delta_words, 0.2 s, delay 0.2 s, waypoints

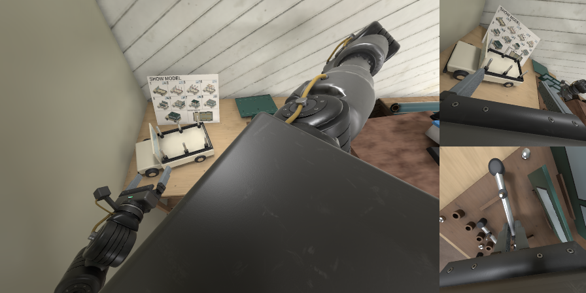R 311 705 481, 0 100 0, 26 0 97, 11. L -223 471 191, 7 38 92, 93 -36 8, 110. Base. Head -52 57. Camera 788, 0 84 54, 100 0 0

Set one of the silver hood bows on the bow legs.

R left 48 up 29 near 8 cw 4 close 11 L left 1 away 1 tipaway 0 B501500500 E500500
